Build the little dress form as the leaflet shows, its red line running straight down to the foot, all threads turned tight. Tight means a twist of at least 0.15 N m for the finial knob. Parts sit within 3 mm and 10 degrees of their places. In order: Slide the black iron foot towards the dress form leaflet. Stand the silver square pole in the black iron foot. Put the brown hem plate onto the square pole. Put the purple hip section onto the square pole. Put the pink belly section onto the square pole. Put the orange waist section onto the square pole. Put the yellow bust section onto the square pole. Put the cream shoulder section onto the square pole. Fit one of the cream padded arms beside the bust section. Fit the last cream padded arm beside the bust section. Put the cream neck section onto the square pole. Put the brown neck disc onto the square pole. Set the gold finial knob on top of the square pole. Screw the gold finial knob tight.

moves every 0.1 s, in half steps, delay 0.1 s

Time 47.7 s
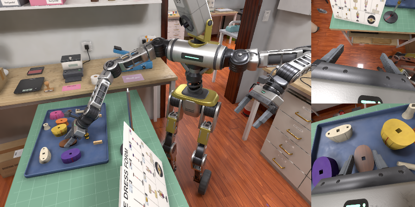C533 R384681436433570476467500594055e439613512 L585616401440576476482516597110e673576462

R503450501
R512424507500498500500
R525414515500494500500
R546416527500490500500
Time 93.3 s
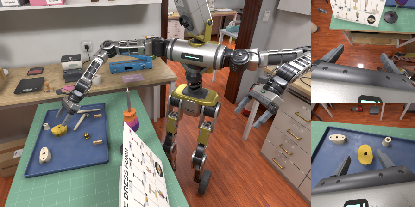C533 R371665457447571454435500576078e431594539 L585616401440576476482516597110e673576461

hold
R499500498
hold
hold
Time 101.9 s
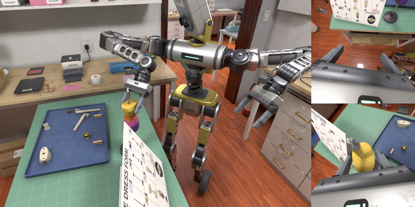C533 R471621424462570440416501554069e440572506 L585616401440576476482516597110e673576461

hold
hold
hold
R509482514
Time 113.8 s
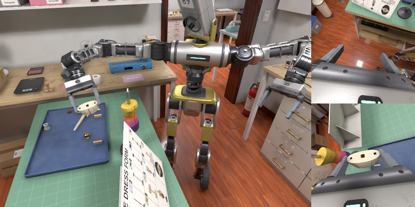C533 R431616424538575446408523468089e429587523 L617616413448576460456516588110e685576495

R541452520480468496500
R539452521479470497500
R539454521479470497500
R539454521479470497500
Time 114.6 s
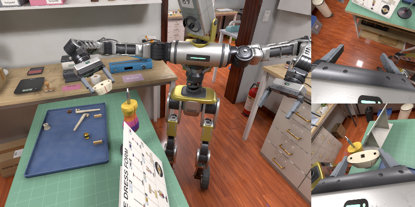C533 R448595434565556449434508425089e429587529 L617616413448576460456516588110e685576495

R527466518484478499500
R519476513488484499500
R512486507493490499500
R505494502
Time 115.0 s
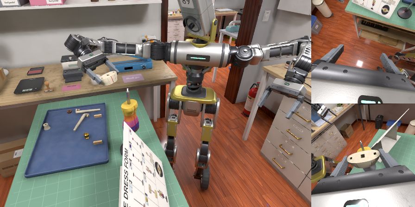C533 R453589438573550453446500416089e429587529 L617616413448576460456516588110e685576495

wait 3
R500500500
hold
hold
R519500489
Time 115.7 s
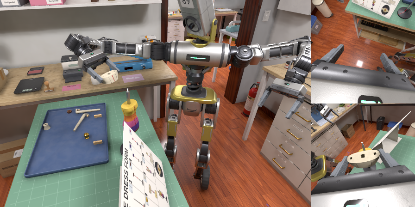C533 R454588438573550453446500416089e429587529 L617616413449576460456516588110e685576495

R542500476
R563500461
R571498455
R565500460
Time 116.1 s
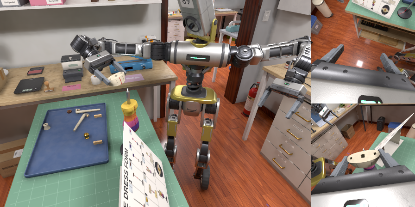C533 R464588432573550454446500416089e429587525 L617616413449576460456516588110e685576495

R552502469
R533510480
R515516490
R505520496
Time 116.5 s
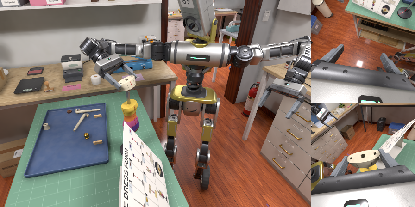C533 R474590425573550453446500416089e429586519 L617616413449576460456516588110e685576495

R500522500
R500524500
R500524500
R498534501
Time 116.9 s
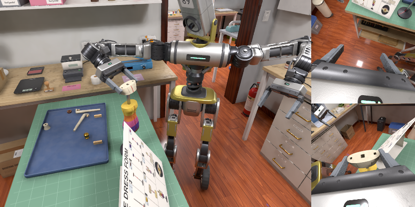C533 R474595425573550453446500416089e429587520 L617616413449576460456516588110e685576495

R498546501
R500556500
R500558500
R500546500
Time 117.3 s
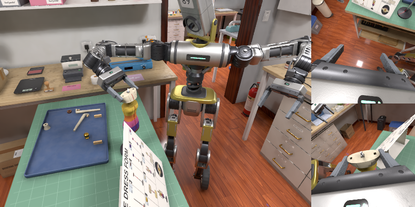C533 R474606425573550453446500416089e429589522 L617616413448576460456516588110e685576495

R500530500
R500514500
hold
hold
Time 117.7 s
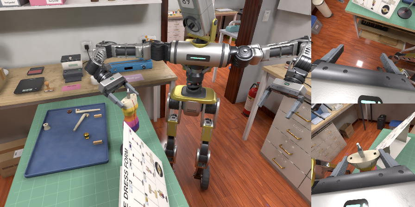C533 R474610425573550453446500416089e429590523 L617616413448576460456516588110e685576495

R500500500500500500514
hold
hold
hold
hold
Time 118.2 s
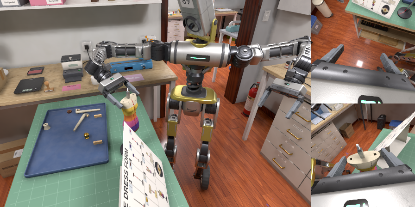C533 R474610425573550453446500416103e429590523 L617616413449576460456516588110e685576495

hold
hold
R483486510
R464470522
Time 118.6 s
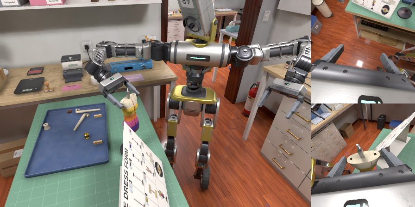C533 R473610426573550454446500416103e429590523 L617616413449576460456516588110e685576495

R442462537
R429468545500504500493
R422500546505514502500
R421534544512522506490
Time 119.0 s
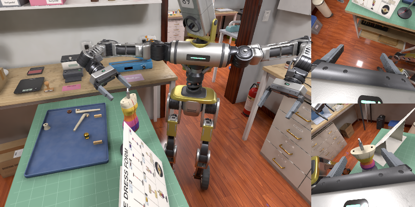C533 R460603434572550451444500417096e429589532 L617616413448576460456516588110e685576495

R422558542514528507500
R426566540514532507492e513506556
R426570540517532507500e515508550 Le502508499
R426568540517532507492 Le500496500
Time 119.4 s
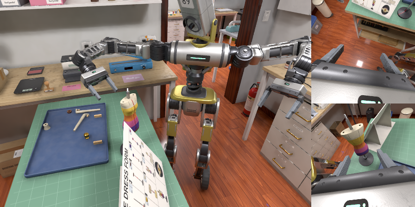C533 R443616443558558443427505431080e432590544 L617616413449576460456516588110e685577495

R427566537515532508500
R427570542515532508493
R427568542515534508500
R427568542514534507492
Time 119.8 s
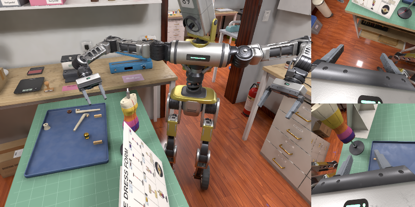C533 R427631451540568438413507452065e435589552 L617616413448576460456516588110e685576495

R426568540514532507500
R427568542517532507493
R427566542517532507500e504498509
R426566544515532508493e502500504
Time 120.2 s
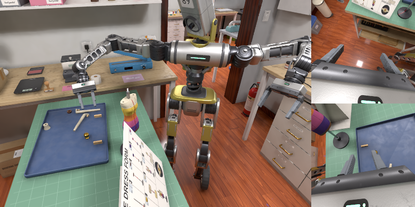C533 R411645460521577439403507476050e436588554 L617616413448576460456516588110e685576495

R425566542515534508500e498498496
R428566543515532508495e497498493
R437560539514528507500
R445550533512524506500
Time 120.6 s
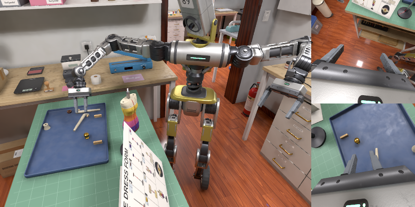C533 R397658469504583444400503497038e436588553 L617616413449576460456516588110e685576495

R460536523509518505500
R475522517505512502500
R488510508
R496502502501502502497
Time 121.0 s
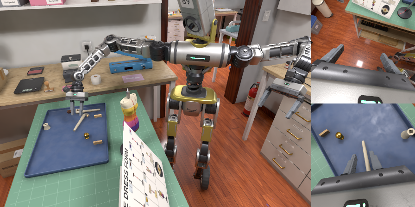C533 R388667475494587450401500512038e435588550 L617616413448576460456516588110e685576495

hold
hold
hold
R501522493
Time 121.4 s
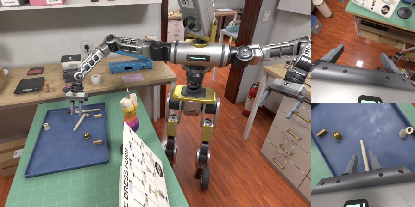C533 R388667475494587451401500512035e435588550 L617616413448576460456516588110e685576495

R500544487
R499556483499500498500
R497556484
R498544487
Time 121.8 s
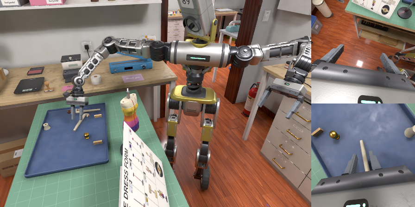C533 R388675472494587450401500512035e433590545 L617616413448576460456516588110e685576495

R499532494
R499516498
R500506500
hold
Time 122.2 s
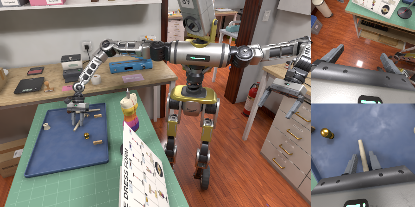C533 R387682470494586450401500512035e431592540 L617616413449576460456516588110e685576495

hold
R500500500500500500475
hold
hold
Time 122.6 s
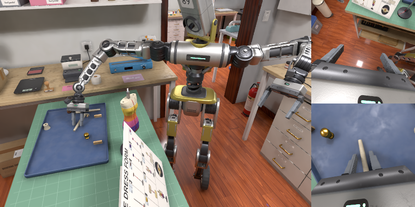C533 R387682470494586450401500512014e431592540 L617616413449576460456516588110e685576495

hold
hold
R500500500500500500496
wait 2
R502476499
R502448499
R505422502
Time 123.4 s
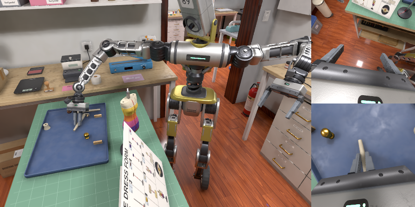C533 R387678470494586450401500512014e432590543 L617616413449576460456516588110e685576495

R512408503e518486551
R523400507e521488554
R533398509
R540402510
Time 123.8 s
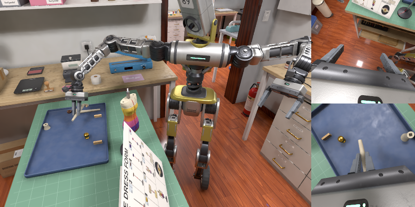C533 R391658471494586450401500512014e437587555 L617616413449576460456516588110e685576495

R540412510
R530428508
R520450506
R512474501
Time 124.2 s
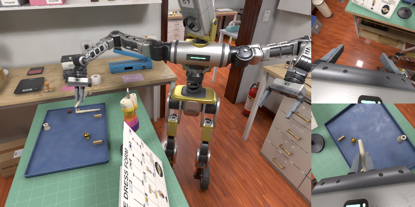C533 R398642473494586450401500513014e440584561 L617616413448576460456516588110e685576495

hold
hold
R500502500
hold
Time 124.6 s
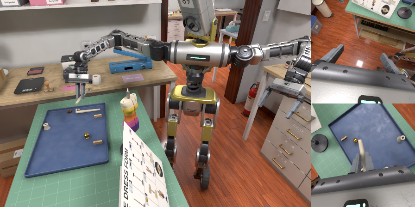C533 R399639474494586450401500512014e441584562 L617616413449576460456516588110e685576495

R500500500
B500500496
B500500486
B500500472
R499500503 L497500499 B500500458
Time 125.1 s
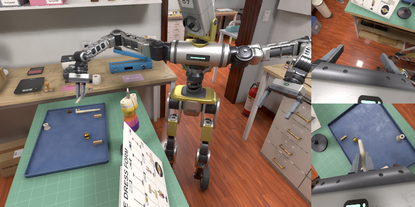C533 R398639478493586450401500515014e443584567 L614616411447576462458516589110e684576490

B500500447
R499500503 B500500437
B500500431
B500500427
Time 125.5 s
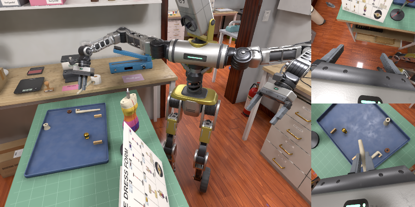C533 R393639507484586452405500532014e453583588 L595616403442576471474516595110e676576467

L498500501 B500500427
R501500502 B500500430
L500500500 B500500437
R500500500 B500500446
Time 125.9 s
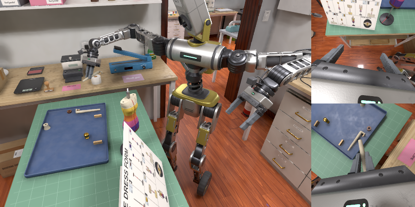C533 R393639539476586456413500549014e466583604 L571616399437576483493516598110e665576449

R499500498 B500500457
L502500499 B500500470
R501500497 B500500485
R500500496 L504500500
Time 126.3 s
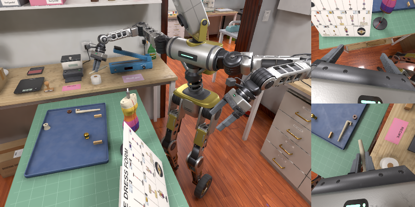C533 R397639561470586460420500560014e478583616 L555616399436576492506516599110e655576435

hold
L500500500
hold
hold
R501500497 L498498501501500502500
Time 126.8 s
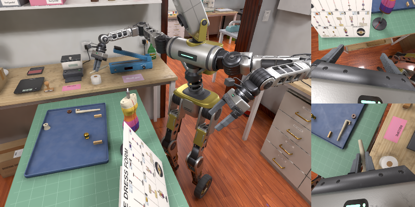C533 R397639562470586460421500561014e478583617 L554616399436576492507516598110e654576435

R508496479497506495500 L485492505502502508500
R512492456495514489500 L467482509505504515497
R518488436492520484500 L449472513509504524500
R524486420490526478500 L436466515510504531497
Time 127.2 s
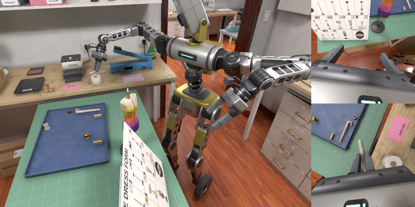C533 R399638556472587460425506566014e475583615 L549613400429571495507514599107e653578433

R528486414489528477500 L431462518510506535500
R527484412487528477500 L431460518512506534497
R525484413487528477500 L433458518512506534500
R526484415488528475500 L433456518513506536497
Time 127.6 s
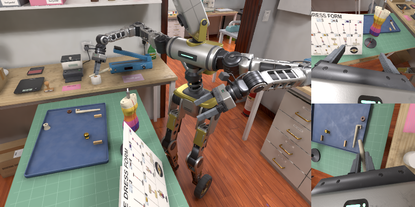C533 R404635539477588458440522577014e470583612 L536606404416554503508508599101e650583428

R526484415489528477500 L433456517513504536500
R527484412487528477500 L433456517515502535495
R527484412487528477500 L435456518515502535500
R525484413487528477500 L437454517515502535494
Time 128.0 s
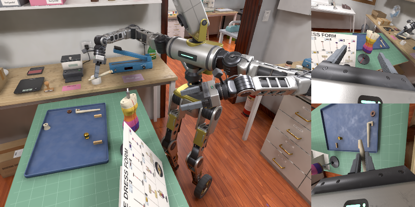C533 R411631518484587454466539585014e458587603 L520595408404526510511500599093e641591418

R525484413487530477500 L436452515516500532500
R525482413489530477500 L437450512519498531496
R525482413488528475500 L439450511522496532500
R524484415487528477500 L440454513523496529495
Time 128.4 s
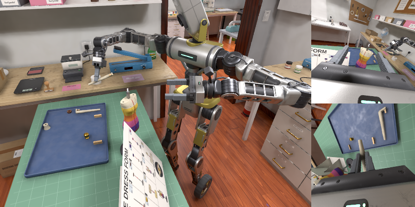C533 R416628501488586450489549586014e451590594 L508586411401504512511491599083e633597412

R520486426489524481500 L447460514522496523500
R517488439490520483500e475502457 L453468513519496517500
R517488443492518484500e480498458 L456474510519494516493e453460476
R518486431491522482500 L445478511522490514500
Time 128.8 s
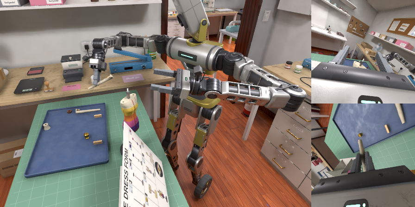C533 R420625485491583445512556582014e444593584 L496577413402484508512477597078e622594406

R523486418490526478500 L432482515529488510493
R524484411487528477500 L420492527531486505500
R524482411487528477500 L416506538532484498490
R521482419488526479500 L419522550530484488500
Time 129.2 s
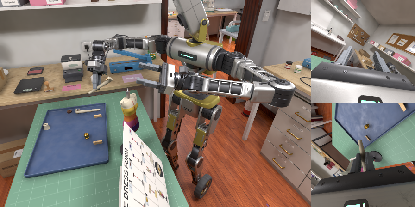C533 R425621468493580440535558573014e439594570 L481573417403476496506459591064e604586401

R519486429490522483500 L426538558524486480493e386454508
R513490449494516487500 L438550570516486473500e393450518
R509494467496512491500 L449558575509486467495e397450529
R504496485 L460564579505488464500e403454538
